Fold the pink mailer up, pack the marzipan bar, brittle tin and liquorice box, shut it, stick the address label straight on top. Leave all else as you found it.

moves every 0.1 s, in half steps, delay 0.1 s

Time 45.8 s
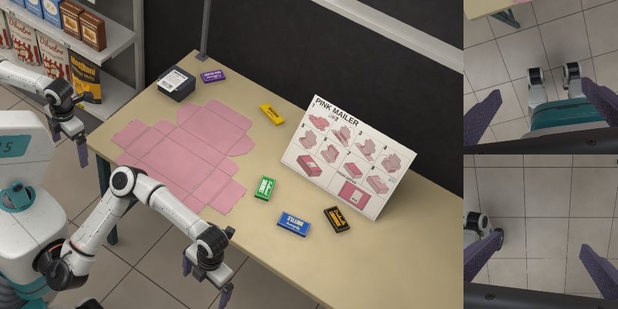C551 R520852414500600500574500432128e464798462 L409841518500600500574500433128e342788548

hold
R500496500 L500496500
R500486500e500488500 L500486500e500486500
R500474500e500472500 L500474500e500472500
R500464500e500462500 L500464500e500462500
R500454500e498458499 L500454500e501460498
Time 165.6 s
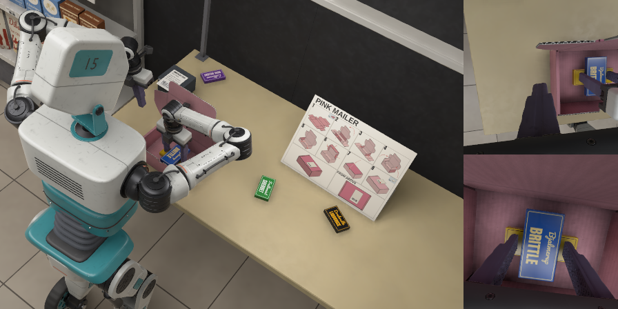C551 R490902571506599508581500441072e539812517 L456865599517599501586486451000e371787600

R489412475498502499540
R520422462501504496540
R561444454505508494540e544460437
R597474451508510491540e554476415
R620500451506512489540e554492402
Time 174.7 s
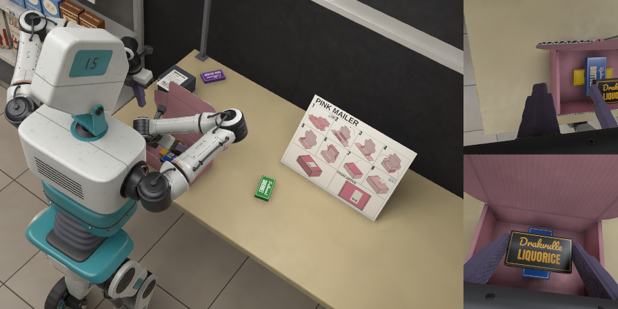C551 R488879570536579550581500441099e532799522 L456865599517599501586486451000e371787600

R518542520
R514558514
R505562504
R500554500
R500540500500498500515
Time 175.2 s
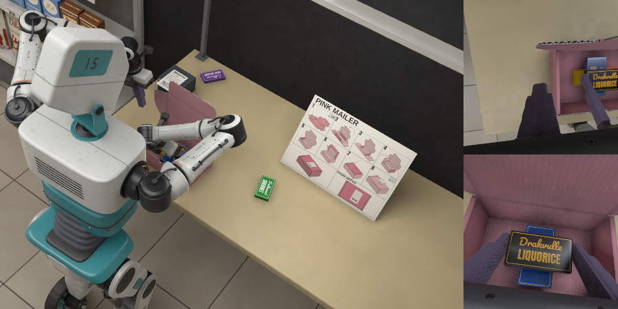C551 R491891573536579550581500441099e533805523 L456865599517599501586486451000e370787600

R500520500
hold
hold
R500500500
hold
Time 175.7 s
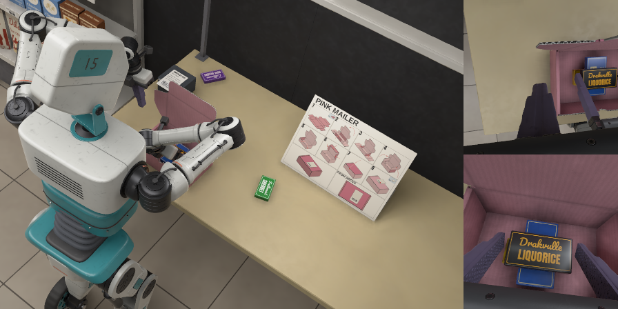C551 R491896573536579550581500442114e532809524 L456865599517599501586486451000e370787600

hold
hold
R498478499 L499502517495504496500
R498454496 L499506536489508491500
R490432487 L500508557482510488500
R482420475497500503460 L500510570479514485500
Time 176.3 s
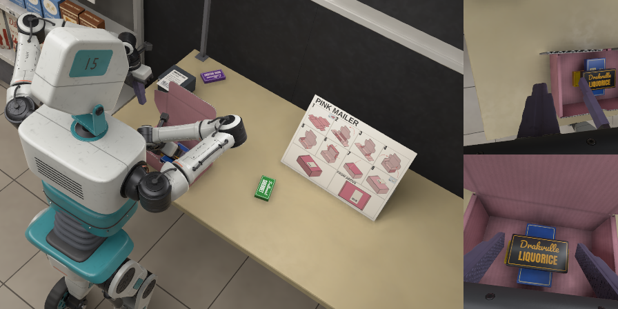C551 R490890572536579550581500442114e533806523 L456866604521598494583479448000e368790601

R483420460490498518460 L499510561482512488500
R487430450484494536460 L499506543488510490500
R492454447481490549460 L502502520
R493482448478488555460
R492520452479490558460 L502500501500500500500
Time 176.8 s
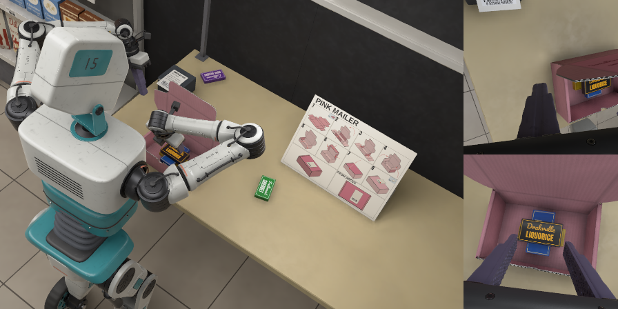C551 R487872560509591541582517445070e546795506 L456868616528594480576466445000e367798602

R491550454478490555460
R496556461482492547462
R497548469486494535500
R500530482493496521500
hold
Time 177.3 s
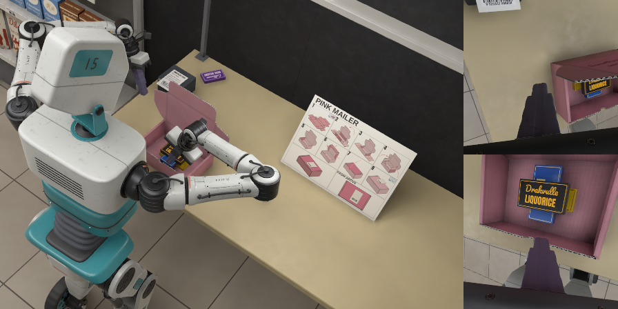C551 R485883550469591526574541447000e558809479 L456868616528594480576465445000e367799602

hold
hold
R499510502498500499500 L521506525
R496522502 L545512542
R499528502 L563514518
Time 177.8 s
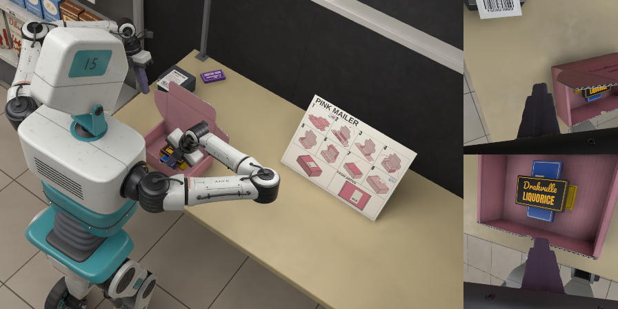C551 R485886549466591525574542447000e558810478 L459868620528594480576465445000e370799603

R502526501 L565508484e557498500
R501518498 L537504471e527490499
R501520498 L503502477
L484502479503500497500
L479500472507500495500
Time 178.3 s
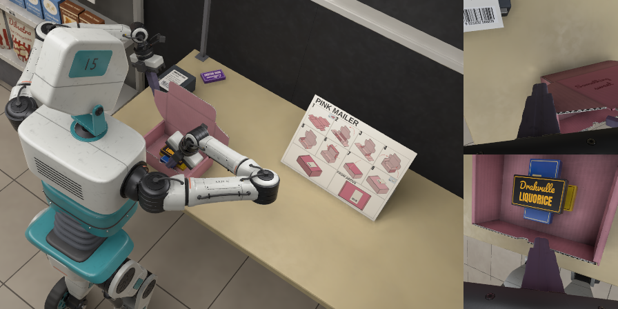C551 R485889550465590525573543447000e558812478 L468870616528594480576466445000e380799603

L482500465509500495500
L487500459511500493500
L495500452509500492500
L505500447509500492500
L518500447509502492500
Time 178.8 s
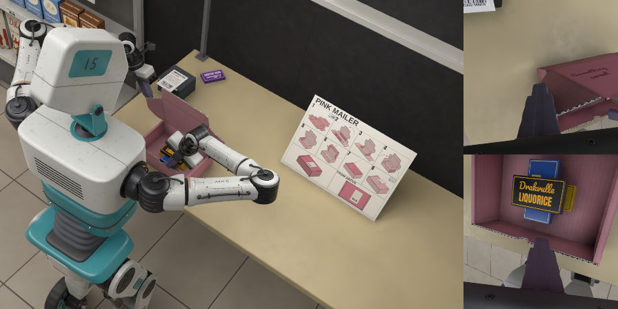C551 R485889550466590525573543447000e558812478 L464870607533594489574467442000e368797602

R500520497 L529500452510502490500
L533500460512500492500
L532500467514498496500e530476499
L534500474515498497500
L541500479517498498500
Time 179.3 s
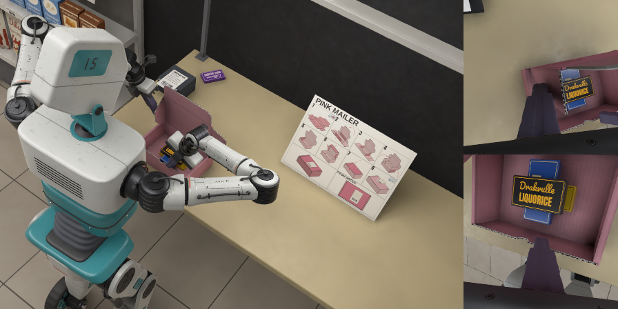C551 R485889550466590525573543447000e558812478 L471870594539592502573471438000e371793602

L544500487517498498500
L545500496516498500500
L543500507514498499500
L541500516511498499500
L530500520508498499500
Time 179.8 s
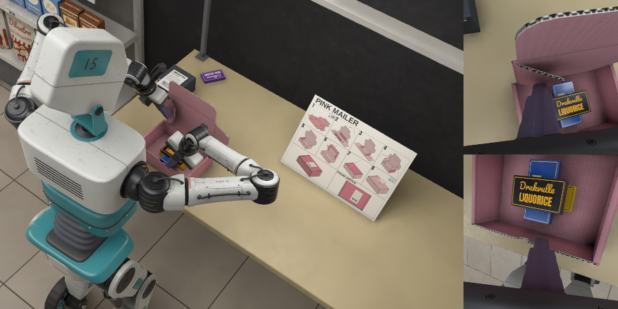C551 R485889550466590526573543447000e558812478 L481870592540590516574479436000e384788601

L522500518
L513500513
L505502507501500498500
hold
hold
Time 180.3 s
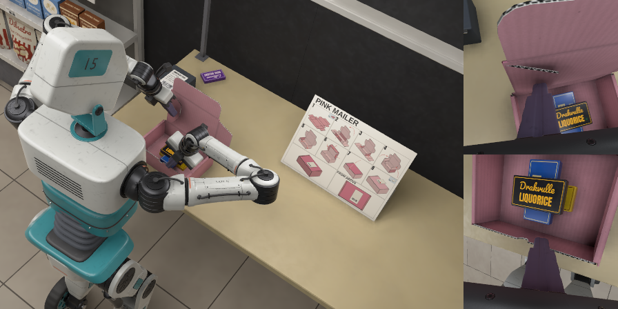C551 R485889550466590526573543447000e558812478 L486870595540589520574481436000e389789600

hold
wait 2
L496502499
L471502484492502501500
L443502474483504502500
L430500491477504502500
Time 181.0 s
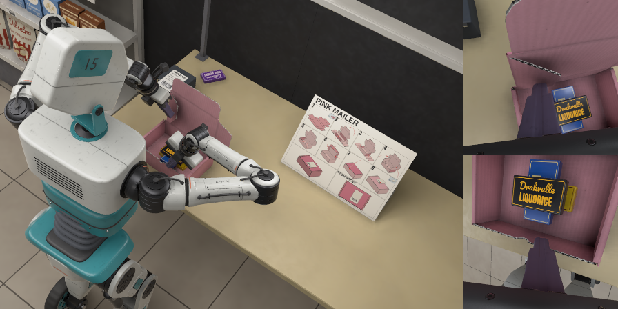C551 R485889550465590526573543447000e558812478 L481870593540590516574479436000e386789601

R501514496 L431500511473504501500e416514501
R500492497 L446500510475504502500e433516499
R503466497 L460498495478504505500e457512499
R521438494 L465498474476502507500e470510499
R545428486498500499500 L468500453475502505500
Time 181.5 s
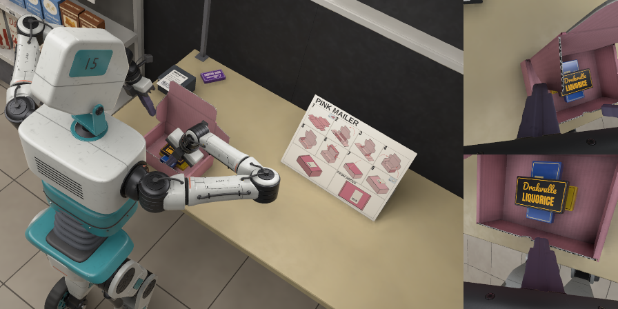C551 R485885550466591525573542447000e558810478 L467870593539592496572467439000e367792601

R577442478497500497500 L488506436478502505500
R604464471497500495500e502488419 L511512426486500504500
R616476466497500495500e498494418 L522514420490500502500
R616478469495500496500e495496431 L523514421492500501500
R615480483495500496500 L522518425492500501500
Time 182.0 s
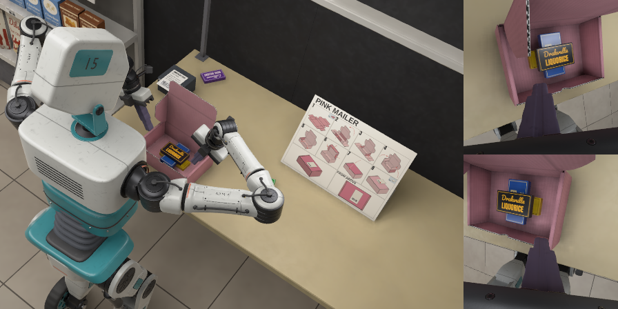C551 R511871542469592523575539446000e559806459 L466872574535591480573460445000e369794602

R614482503497500495500 L520524431493502502500
R603490533497500495500 L514536452494502501500
R586498555 L509546474496500499500
R567502560497500497500 L503544490
R550500549498500496500 L501534498
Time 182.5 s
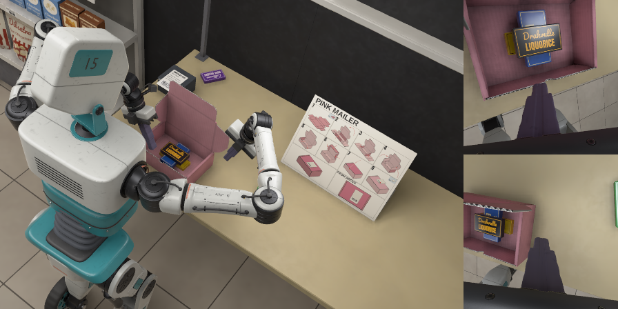C551 R538868548471593520575536445000e558805458 L470881560534591475573458447000e379797603

R527500527 L500518500
hold
R500502503
hold
R502502507e499492504 L499502502
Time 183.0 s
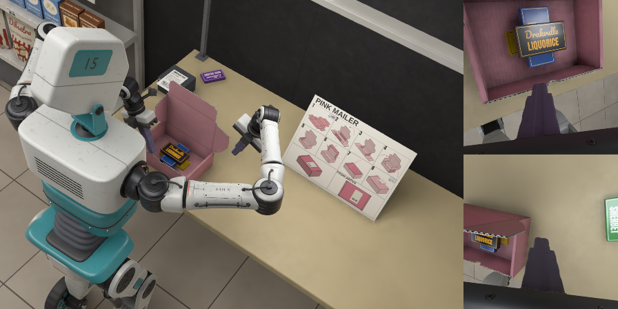C551 R543867553472594520576534445000e559805465 L470884560534591475573457447000e380800603

R514508527 L499510502e507498498
R521512553 L500520500
R495514563 L502526501
R463510558 L499528502
R460504527 L497520500
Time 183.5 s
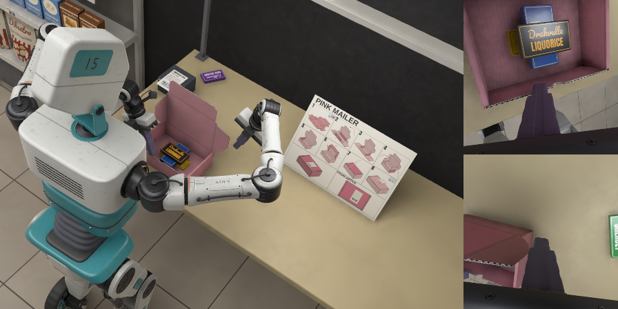C551 R544870563472594519576534445000e558804475 L470888560534591475573458447000e381801603

R477502494 L497520500
R485500477504500498500 L497520500
R479500472507500495500 L496520499
R470500473509500495500
R465502474509500495500
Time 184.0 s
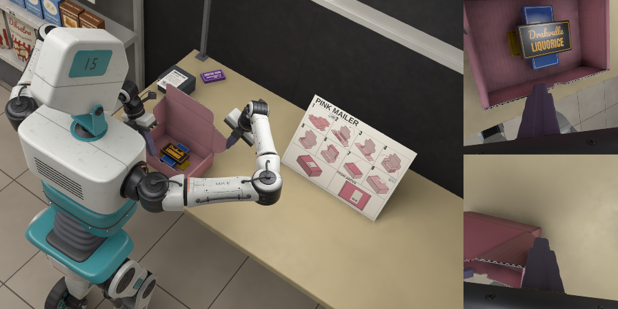C551 R535870561475594523577534446000e558804473 L470889560536590475573457447000e381801603

R457500480511500493500
R449500489511500493500
R445500501511500493500
R444500511511500493500
R449498518510500490500e499490520
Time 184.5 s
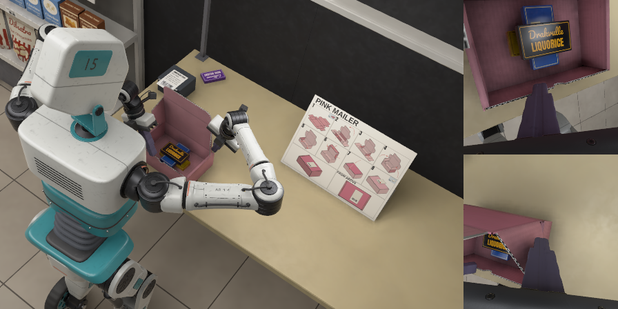C551 R523870558483593533579533449000e559805465 L470889560536590475573457447000e381801603

R459498521510500488500e497484529
R464500525509500486500
R466500532507500485500
R471500538506502487500
R481500542506502487500
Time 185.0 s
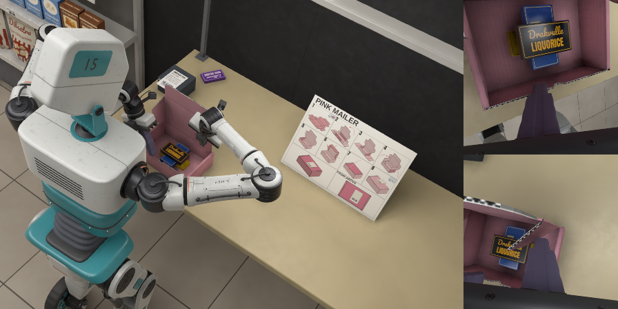C551 R513870564496591540583525450000e558802474 L470889560535590475573457447000e381801603

R494502542506502487500
R504502542505502488500
R509502536504502493500
R510502526
R506502515501500498500
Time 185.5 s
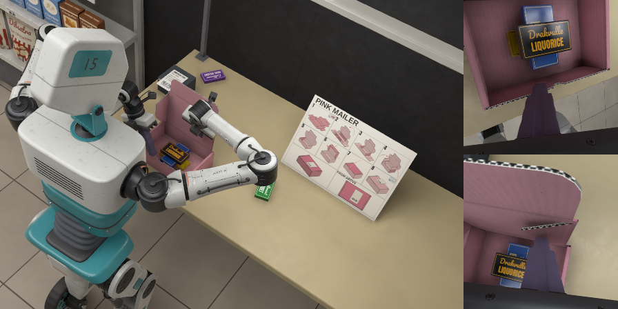C551 R513870574506590544584519449000e555800486 L470889560536590475573457447000e381801603

hold
hold
hold
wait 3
R501500496
R495500468496498507500
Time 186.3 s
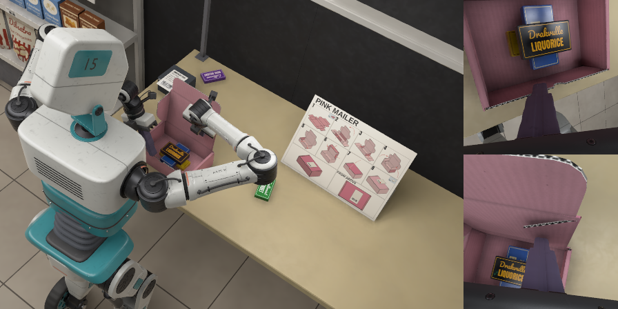C551 R513870575506589544584519449000e555800487 L470889560536590475573457447000e381801603

R495502439493496515500
R513502431491496521500
R532500436490496525530 L496518499
R529486443488496524500 L496510499
R513466449488500518500 L496498499
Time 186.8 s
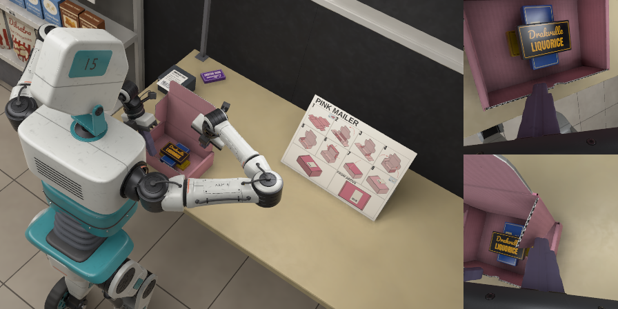C551 R516870561492592539582528450000e558803470 L470889560536590475573457447000e381801603

R496436463486506514500e498476477 L497480500500500503500
R482412480483514514500e495460509 L497462500
R471398507484522513500e491450542 L494458511
R462394528485526509500e487444567 L487466525498500499500
R457392543486528504500e478432578 L482482537
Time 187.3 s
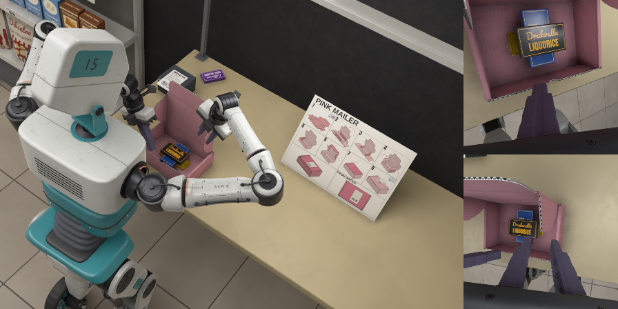C551 R513848554481594528570533437030e558796466 L469881562534591475573458447000e379798603

R456396547488528505500 L478494546497500497500
R459420559489526504500 L475502547
R460446574492522504500 L475504547500500497500
R463474586496518502500 L476504548500500497500
R466492591497516500500 L478504546497500497500
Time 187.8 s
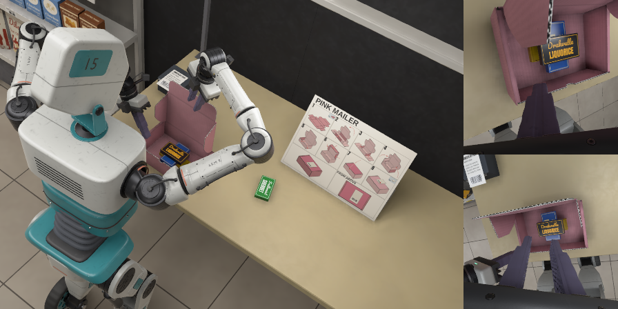C551 R502826571483596522552528419030e549780489 L462880574537589474572455447000e367800603

R468504593497514500500 L481512539
R471508592500514500500e445490574 L484520529
R475508581501512498500 L493522515501500498500e496506499
R480504562501508498500 L497522503
R489504535 L500514500
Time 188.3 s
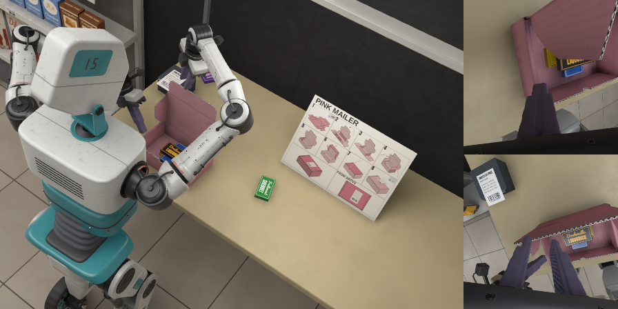C551 R493826594486597521541525412030e534776511 L459884582538588473571453448000e361804602

R500504513503502500500
hold
hold
R500508500 L500512500
R500518500 L500522497
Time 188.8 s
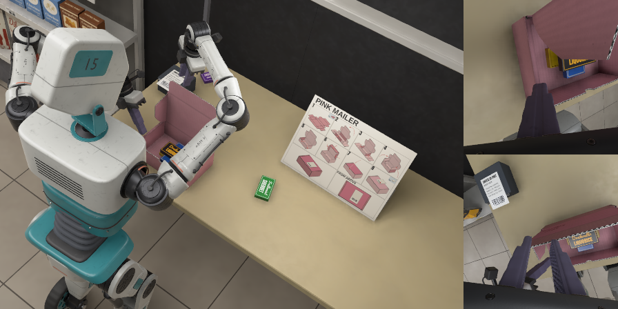C551 R493827597487597522540526412030e531777514 L459885582538588473571453448000e361804602

R500524500 L500524497
R500522500 L500520500
R500518500 L499520502
R498516496 L499522502
R491514485
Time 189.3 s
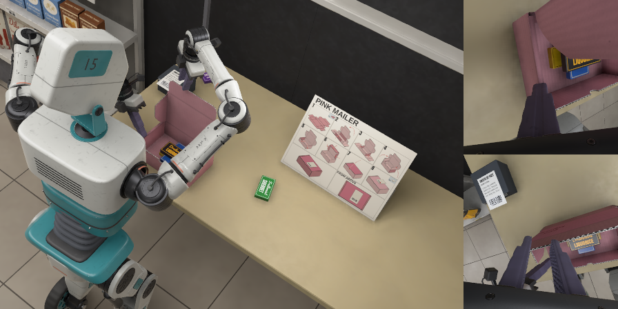C551 R493832597487596523540526412030e532779514 L459889581539588472571452448000e361807602

R480516474 L497524503
R477520468
R479524469
R485526477
R492528488499498502500
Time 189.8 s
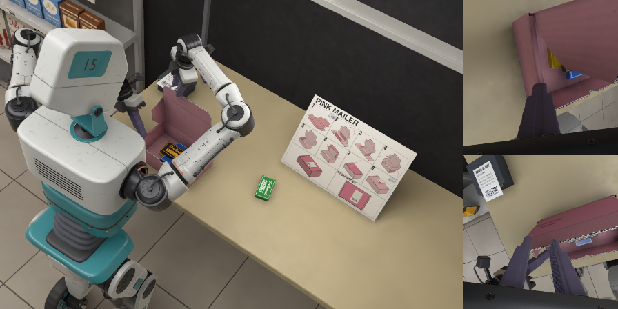C551 R488833590487596524540527412029e535778511 L459889581539588472571452448000e361807602

R497526495501498498500
R498524496503500497500
R495528493505500497500
R492532488507500495500
R487540481507500495500e509496486
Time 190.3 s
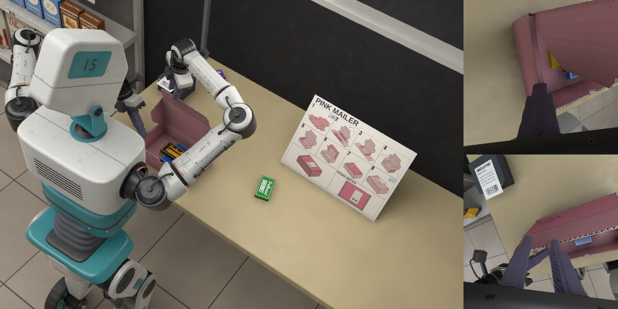C551 R485834586490595528541530414029e536777508 L459889581539588472571452448000e361807602

R483550476507500495500
R480558471507498495500
R477558465507498495500
R470562457507500495500
R466570454505500497500
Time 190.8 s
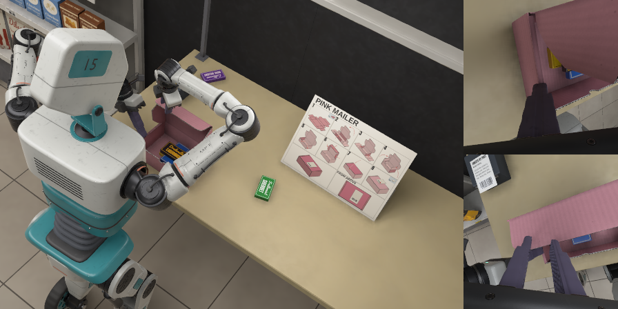C551 R479843578495594534543533416030e538776505 L459889581539587472570452448000e361807602

R469576456504500498500
R472578462e492512519
R475578467496500502500e493518525
R480576471492500504500e497530526
R485570477489500507500e505536519
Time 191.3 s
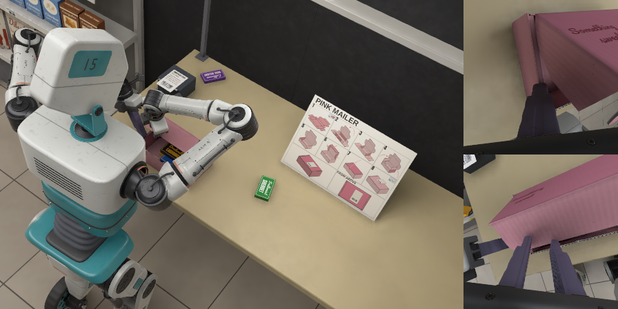C551 R471862566497593537543535417030e537779509 L459889581539588472571452448000e361807602

R490562484488500508500e506538515
R495554491488500508500e503532513
R498548496489500507500
R502540501491500505500
R505534504492502504500
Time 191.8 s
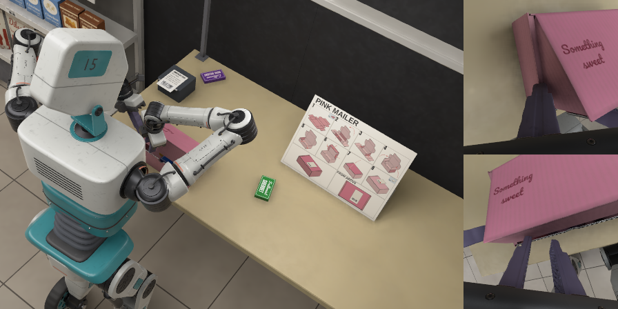C551 R467879561489596527542529414030e538788513 L459889581539588472571452448000e361807602

R505530504493502502500
R502528501496500502500
R500526500496502502500
R500522500496502502500
R502520501496502502500
